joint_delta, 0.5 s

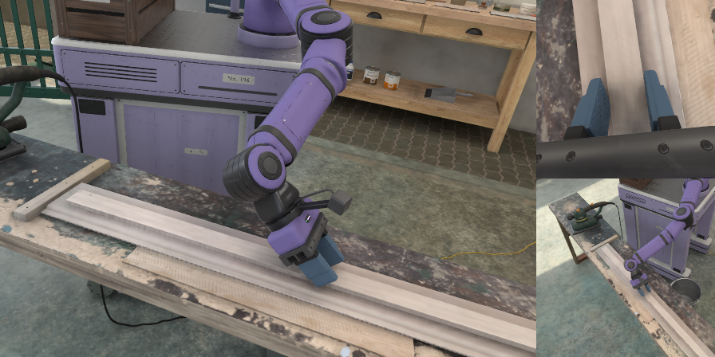R joints 70 99 -74 44 131 82 74, 354 -938 817, 68 -23 -70, -33 -94 -1, 38. Camera 227 -1479 1285, 3 86 -50, 100 2 9

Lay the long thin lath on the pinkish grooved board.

R500497500503497503500527
